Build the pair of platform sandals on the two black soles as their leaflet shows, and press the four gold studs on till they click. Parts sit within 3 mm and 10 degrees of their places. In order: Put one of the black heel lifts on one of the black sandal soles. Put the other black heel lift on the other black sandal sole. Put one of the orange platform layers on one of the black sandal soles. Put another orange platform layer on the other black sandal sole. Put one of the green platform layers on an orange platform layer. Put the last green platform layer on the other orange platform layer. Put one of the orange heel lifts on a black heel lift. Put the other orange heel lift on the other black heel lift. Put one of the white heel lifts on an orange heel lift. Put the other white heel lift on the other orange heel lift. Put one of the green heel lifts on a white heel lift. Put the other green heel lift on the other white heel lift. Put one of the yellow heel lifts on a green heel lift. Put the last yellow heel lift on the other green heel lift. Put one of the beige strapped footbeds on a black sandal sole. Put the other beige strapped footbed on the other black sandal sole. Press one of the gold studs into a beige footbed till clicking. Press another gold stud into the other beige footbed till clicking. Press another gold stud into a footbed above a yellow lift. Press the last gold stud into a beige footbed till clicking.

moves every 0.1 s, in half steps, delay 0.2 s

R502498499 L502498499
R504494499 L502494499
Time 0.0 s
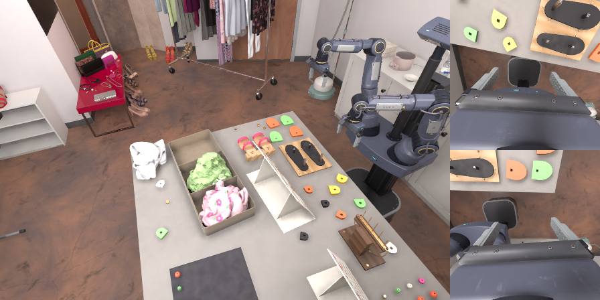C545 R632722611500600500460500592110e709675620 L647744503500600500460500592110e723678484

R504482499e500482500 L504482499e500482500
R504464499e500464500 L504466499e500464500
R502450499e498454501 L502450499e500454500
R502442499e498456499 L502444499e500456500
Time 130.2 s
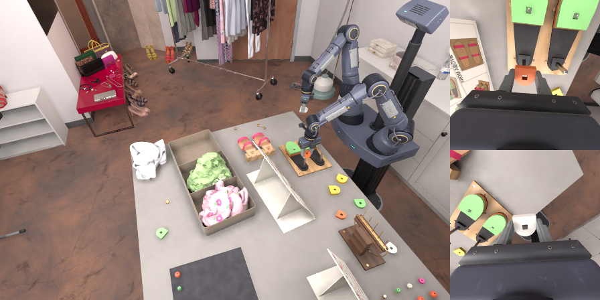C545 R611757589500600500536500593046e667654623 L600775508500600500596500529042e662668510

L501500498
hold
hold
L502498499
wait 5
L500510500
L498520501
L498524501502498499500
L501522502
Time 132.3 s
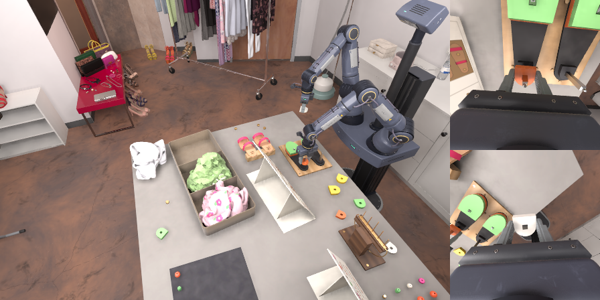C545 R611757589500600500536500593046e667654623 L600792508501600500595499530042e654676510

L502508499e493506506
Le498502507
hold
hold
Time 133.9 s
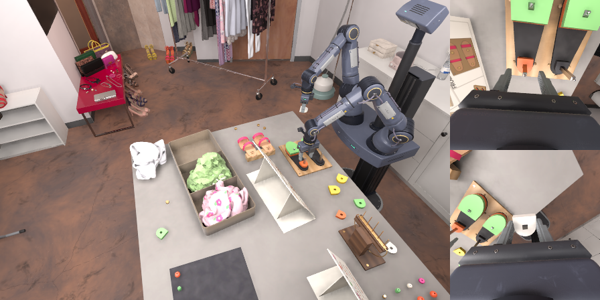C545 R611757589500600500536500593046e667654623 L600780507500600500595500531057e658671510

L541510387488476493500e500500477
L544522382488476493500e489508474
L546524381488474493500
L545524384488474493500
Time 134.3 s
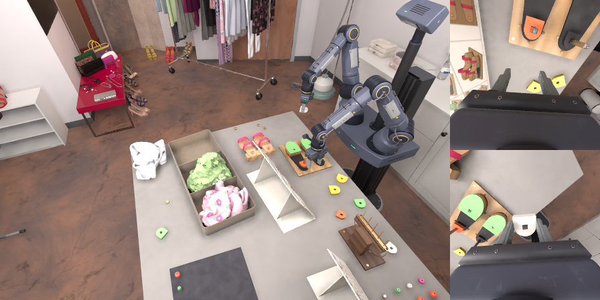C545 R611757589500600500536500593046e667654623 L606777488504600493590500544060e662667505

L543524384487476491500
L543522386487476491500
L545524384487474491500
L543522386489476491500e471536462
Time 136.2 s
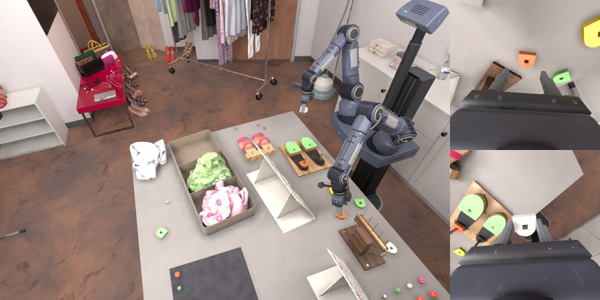C545 R611757589500600500536500593046e667654623 L629790425527594480560500580067e650684483

hold
L502480501502496501500
L502458501503488503500
L502424501505478509500
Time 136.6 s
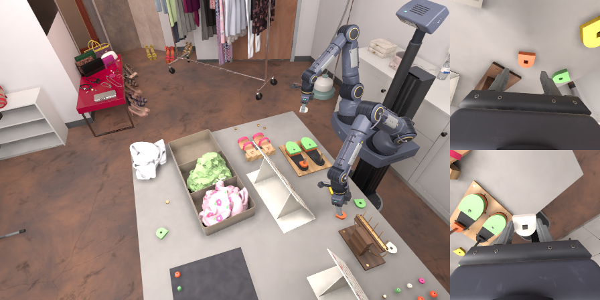C545 R611757589500600500536500593046e667654623 L629790425527594480560500580067e650683483

L503398503508470512500e546450502
L503378503508464514500
L502376506506462515500
L503380503505460517500
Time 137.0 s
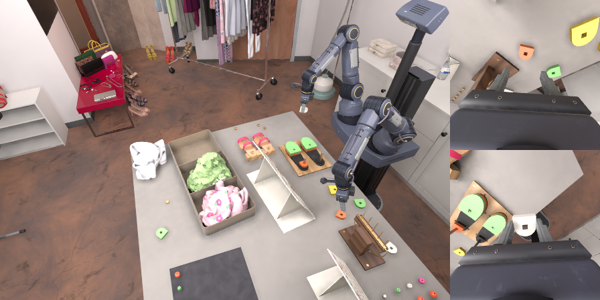C545 R611757589500600500536500593046e667654623 L629779426525596485550500586067e657675483

L501394504505454519500
L501468504504444524500e527480501
L501544502502432529500e508496498
L499596498498428532500e493506496
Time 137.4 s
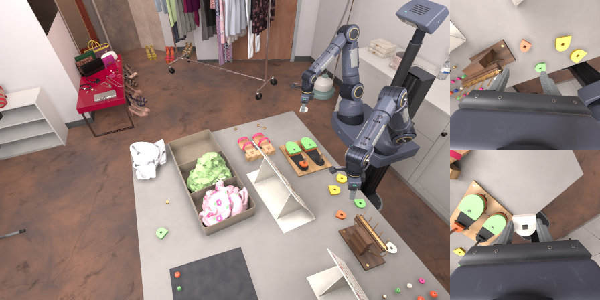C545 R612757589500600500536500593046e667654623 L629751427514599497520500598067e670665483

L501612496493426533500
L503618495488424532500
L503620495484424531500
L504616493480430526500
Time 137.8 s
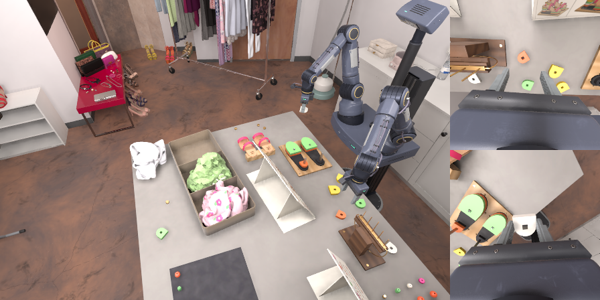C545 R611757589500600500536500593046e667654623 L629767426493600498469500595067e669665483

L508612492479436520500
L509596495485458513500
L506576498493482506500
L504552501
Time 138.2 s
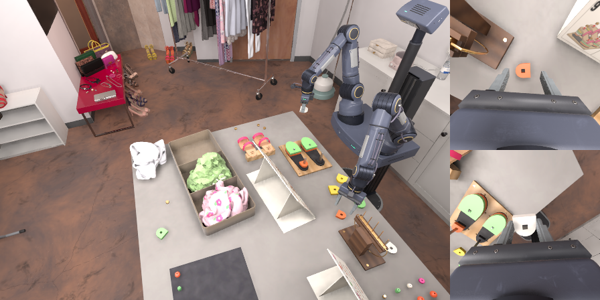C545 R611757589500600500536500593046e667654623 L629791425480595478426500567067e662672479

L502530501498500501460
L501512502498500501460
L501504502500500500460
hold
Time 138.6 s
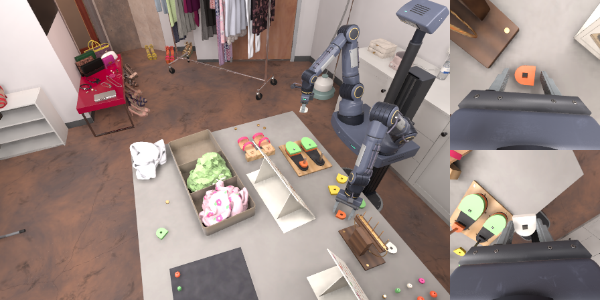C545 R611757589500600500536500593046e667654623 L630804424480594473420500561067e659679472

L502498499500500500460
L502498499500500500460
L501498502500500500490
L501498502500500500490
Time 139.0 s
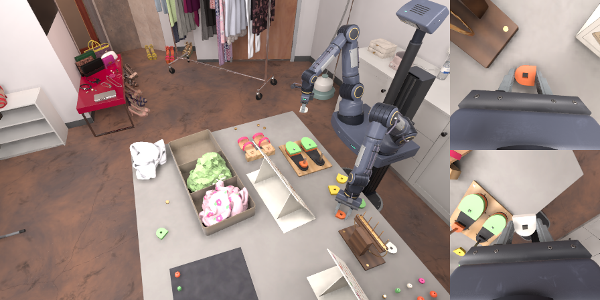C545 R611757589500600500536500593046e667654623 L630804424480594473420500560043e659679472

L502496499501500502490
L502480499
L502458499
L501424502e504464567
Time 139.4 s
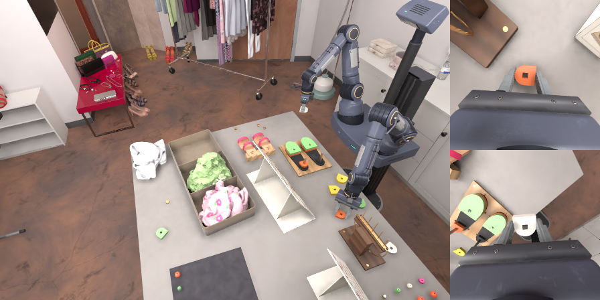C545 R611757589500600500536500593046e667654623 L630804425479594473420500560042e659679471

L502398501
L501378502
L502374499499500498500
L500372500
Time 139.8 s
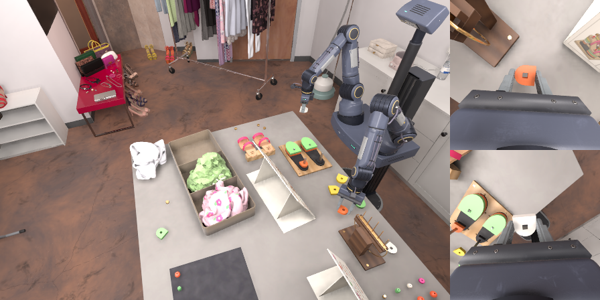C545 R611757589500600500536500593046e667654623 L630790425479594473421499561042e662671482

L502370499
L502370499e540470555
L503382510500502500500e537476550
L497426551500510500500
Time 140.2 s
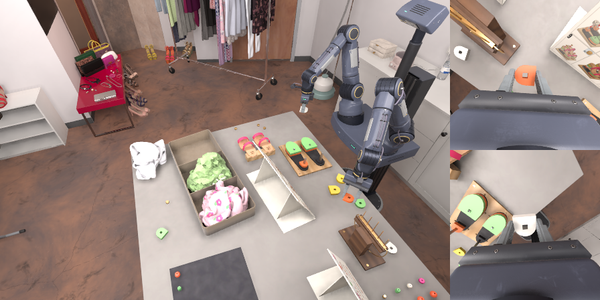C545 R611757589500600500536500593046e667654623 L629763425479594473421500561042e671662497

L495480595500518500500
L493518618499524498500
L495534626500526500500
L496542621500524500500
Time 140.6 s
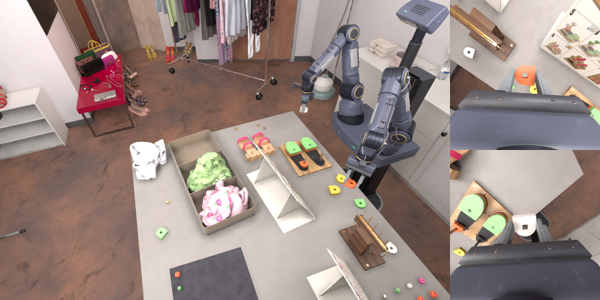C545 R611757589500600500536500593046e667654623 L629747431478594474423499564042e680657508

L496542621500524500500e526500549
L495542624500524500500e522502550
L495542624500524500500e521504544
L496542619502524499500e517506539
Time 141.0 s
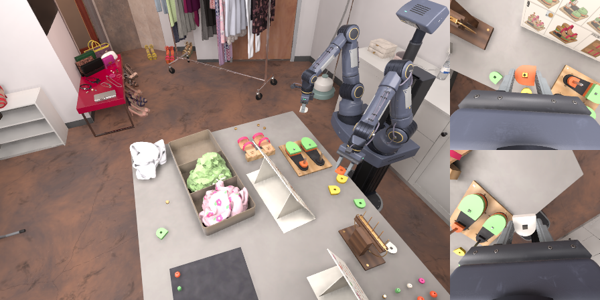C545 R611757589500600500536500593046e667654623 L628756461473594478438500578042e688655520

L496542619502526499500e515508537
L496540619502526501500e512508536
L496540621501524502500e509510539
L498536611500522500500e504512536
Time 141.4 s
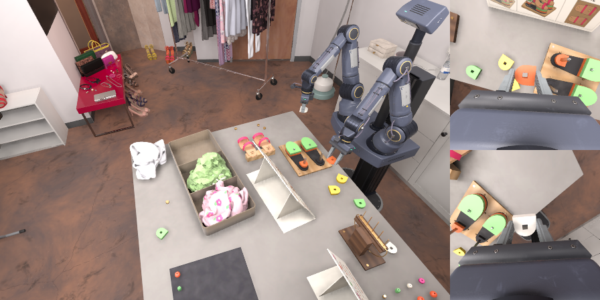C545 R611757589500600500536500593046e667654623 L627764483471594483451501587042e691657529

L498530592502518499500e500512529
L499520563502514499500e499510519
L500512537502508501500e499506511
L501506518e499502502
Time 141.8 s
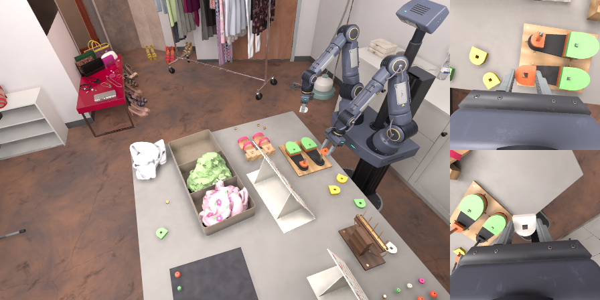C545 R611757589500600500536500593046e667654623 L626773510468594488467501595042e693659538

hold
hold
hold
hold
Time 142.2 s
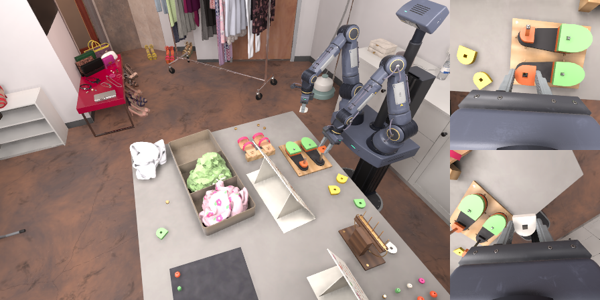C545 R611757589500600500536500593046e667654623 L626775515467594490471500596042e693660539

hold
L503498497
hold
L503498497
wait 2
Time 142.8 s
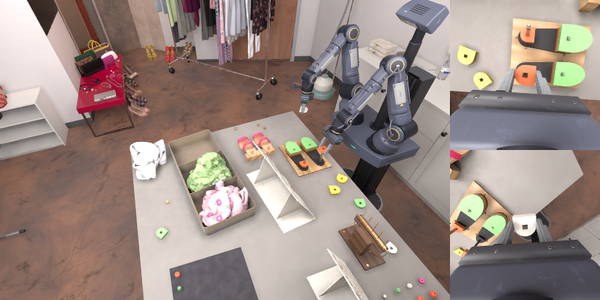C545 R611757589500600500536500593046e667654623 L626775515467594490471500596042e693660539

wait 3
L502510501
L504520501
L504524501498498501500
L504522501
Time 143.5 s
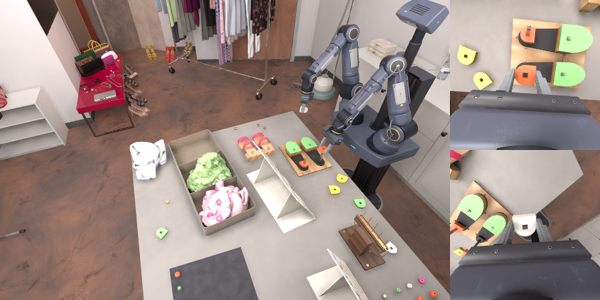C545 R611757589500600500536500593046e667654623 L626775515467594490471500596042e692660539

L502522501500500500500
L502526499
L501538498
L504548499
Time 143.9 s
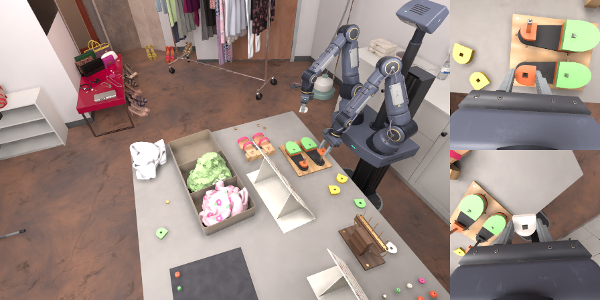C545 R611757589500600500536500593046e667654623 L626781515467594489470501595042e687662538

L504552499
L502548499
L502534499
L502520501
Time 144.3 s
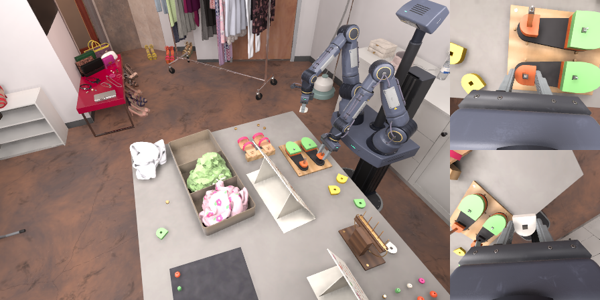C545 R611757589500600500536500593046e667654623 L626790515468594489470501595042e676664533

L502508499
L502502499
hold
hold
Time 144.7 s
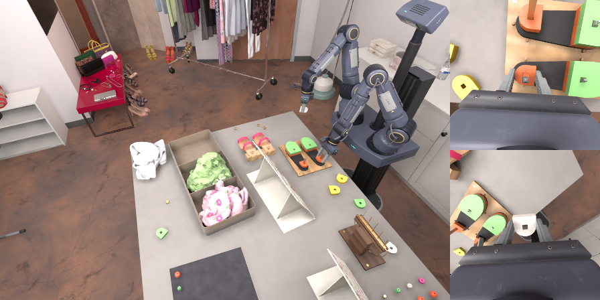C545 R611757589500600500536500593046e667654623 L626796515467594489470500595042e670667529

L502498499500500500515
hold
hold
hold
R503500495 L502496499
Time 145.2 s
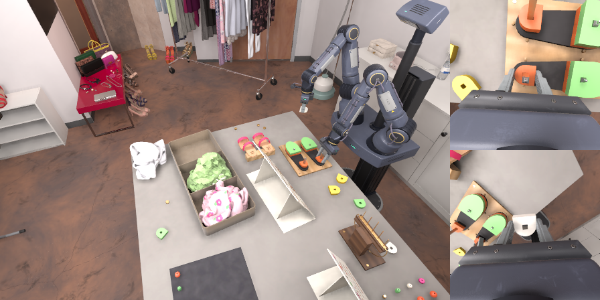C545 R611757589500600500536500593046e667654623 L626796515467594489470500595050e670667529

R501502481500506500500 L502480499
R497506459500512500500 L504460499
R492514425500522500500 L503426497
R488522397500532500500 L505402488
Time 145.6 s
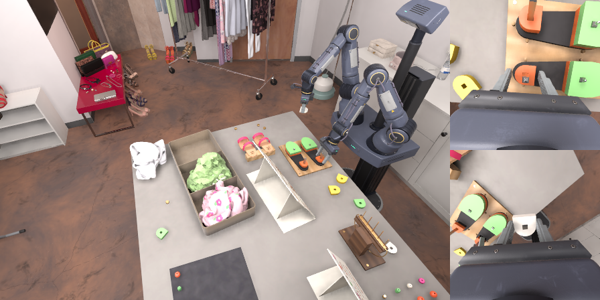C545 R611757589500600500537500593046e666654622 L626795515467594489470500595057e672666530

R486524381500538500500 L516412454501496498500
R486524375499540502500 L532444412502494493515
R485526371499540502500 L539476385504492491500e502472427
R485526371498540501500 L542494376504492491500e487480414
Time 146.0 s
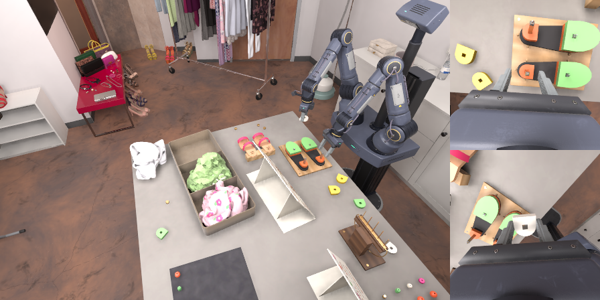C545 R608762569501600501556499583046e653656612 L627777512468594490470500595057e690660536

R485526378498538501500 L544508380502492491500e477486409
R485524380498538501500 L544514382502494491500e474492407
R484526376498540501500 L543516378502494493500
R486524381498538501500 L540516381502492493500
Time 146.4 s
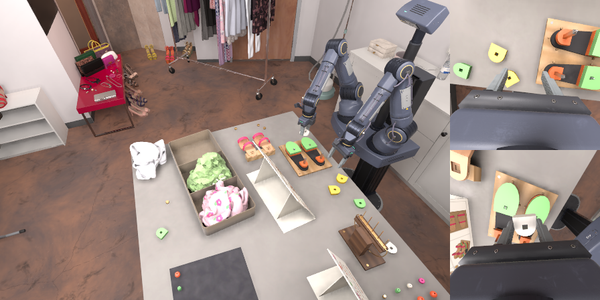C545 R605767543500600501578499563046e642661592 L635775487475596491465499594072e688655518

R487522392501534502500 L542516381502492491500
R489518410501528502500 L542516382502492491500
R493512438498520501500 L541516385502492491500e473522426
R496506464498512501500 L541516385502492493500e472528429
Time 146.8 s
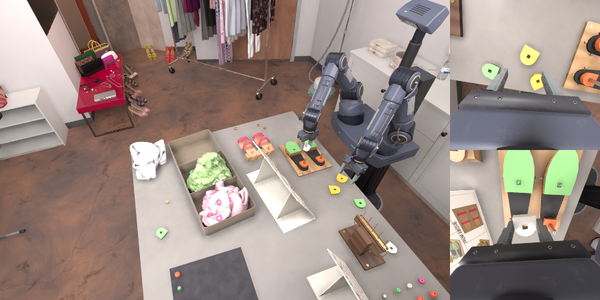C545 R601773517500600501592499540046e637670570 L643779461481598492460499592072e684655497

R498502484498506501500 L540516383502494493500
L542516382504494493500
L541516387504492491500
L542516382502492491500
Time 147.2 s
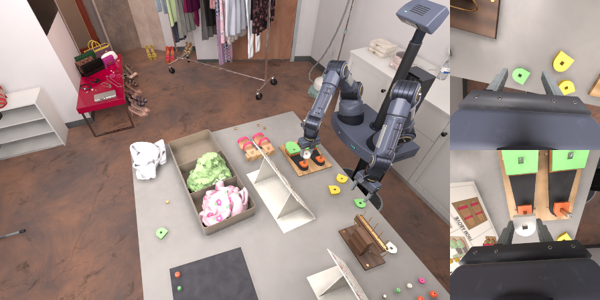C545 R600775508500600500595500530046e637674563 L651783436486599494455500590072e679661481

L540516381502494493500e470554429
L541514385504494493500
L542516382504492493500
L541516387502492493500
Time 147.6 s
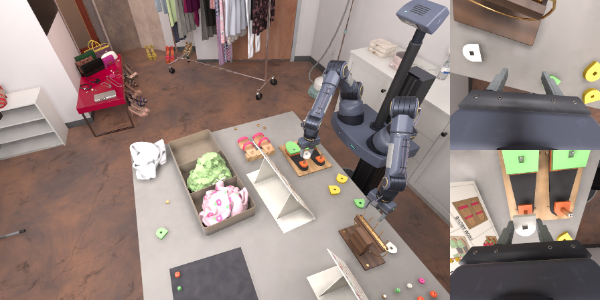C545 R600775507500600500596500530046e637674563 L659786414492600496452500587072e674670466

L536514397502494493500
L530510415503494495500
L521506442501496498500
L513502465
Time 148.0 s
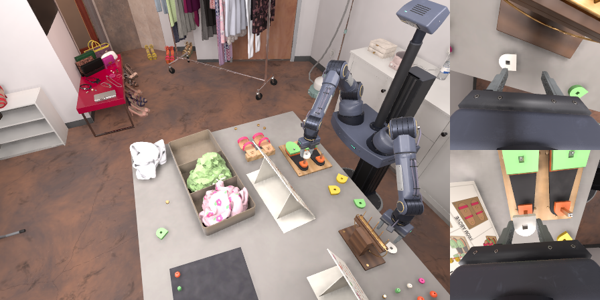C545 R600775507500600500595500530046e637674563 L668790387499600499447500585072e671684450

L506500484
Le491512498
hold
hold
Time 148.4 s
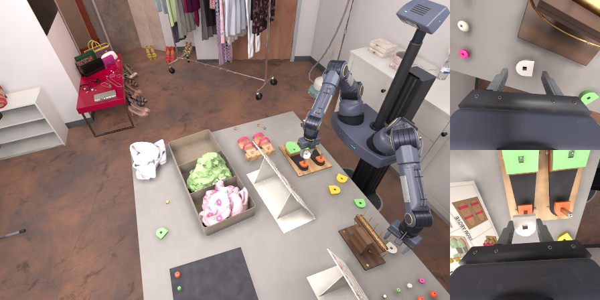C545 R600775508500600500595500530046e637674563 L671791378500600501445499584072e673691444

hold
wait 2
L501496504
L500496506
hold
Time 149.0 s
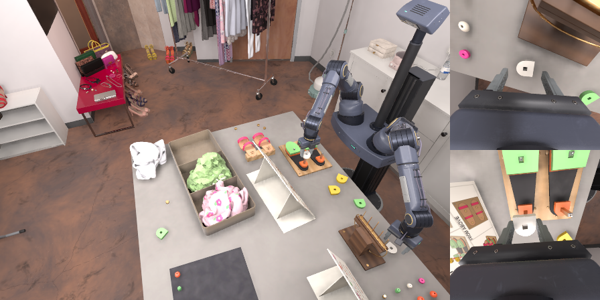C545 R600775507500600500595500530046e637674563 L671791378500600500445500584072e671691445

hold
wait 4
R502510506500502500500
R502522508
R502526508
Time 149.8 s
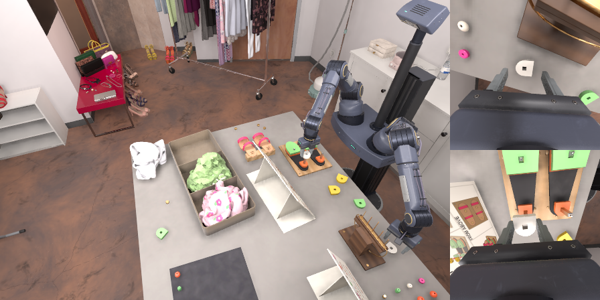C545 R600775507500600500595500530046e637674563 L670791378500600500445500584072e671691445

R504524505
R503528503
R501534504
R501544504
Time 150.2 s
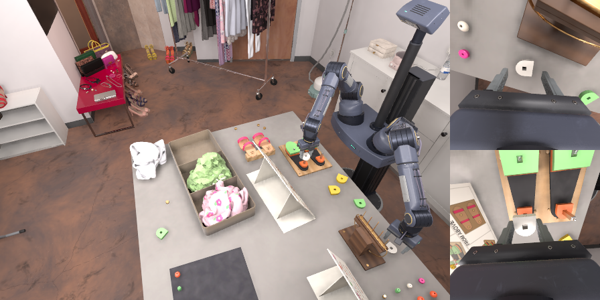C545 R600780508500600500596500529046e636676562 L670791378500600500445500584072e671691445

R501548502
R501540504
R501524504
R501510504
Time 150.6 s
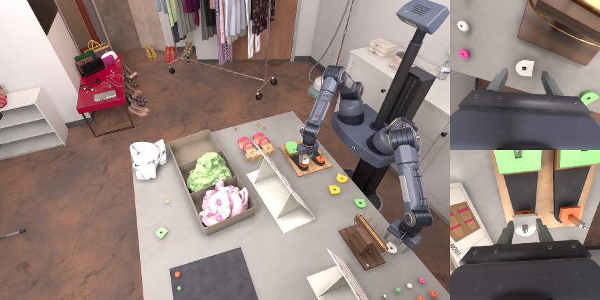C545 R600789508500600500596500529046e634680559 L670791378500600500445500584072e671691445

R501502502
hold
hold
L505514505499500498500
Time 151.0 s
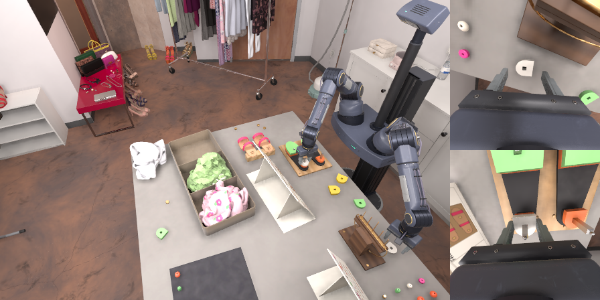C545 R600792508500600500596500529046e633682558 L670791378500600500445500584072e671691445

L510534506
L510550507
L508554506
L505544505
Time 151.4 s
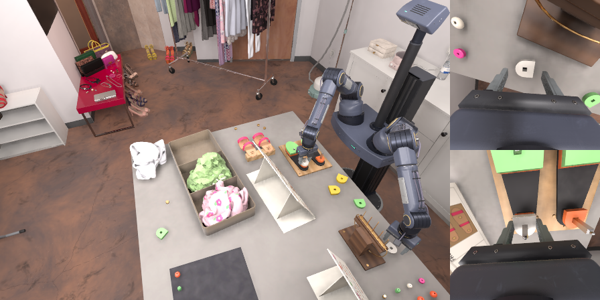C545 R600792508500600500596500529046e633682557 L672796379501600500445500584072e671693444

R501500504500502500515 L501526502498500501460
L501512502498500501460
L501502504500500500460
L503496503500500500460
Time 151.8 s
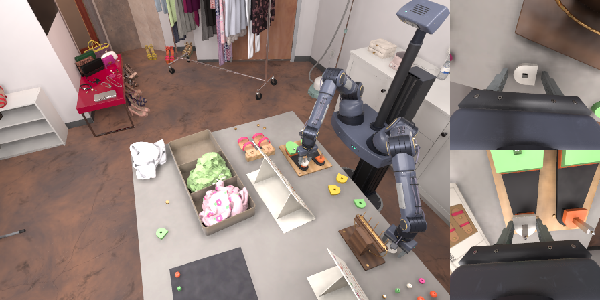C545 R600792508500600500596500528046e633682557 L672805379501600500446501584072e670698441

L501496502500500500460
L501496502500500500490
R502496501 L501494502500500500490
R502478501 L501480504500500500490
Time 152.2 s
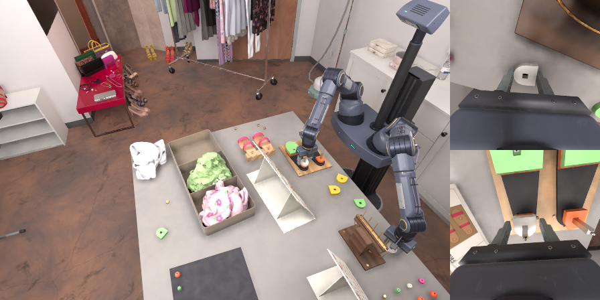C545 R600793509500600500596500528061e633682557 L672805379501600500445500584047e670698441

R501456504499500502500 L499462511
R500426515e513462534 L488452545500502500500
R501412533500498500494 L473452582500504500500
R498430573 L463458608500506500500
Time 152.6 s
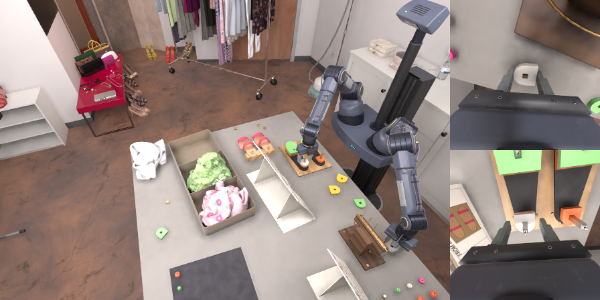C545 R600787509499600500596501528061e634679559 L672800380501600500446500584047e671695443

R498464611 L462468618500506500500e485436579
R495490626 L462474618500508500500e487444580
R495496630 L459474621500508500500e491446581
R496498628 L462474618502506499500e497452580
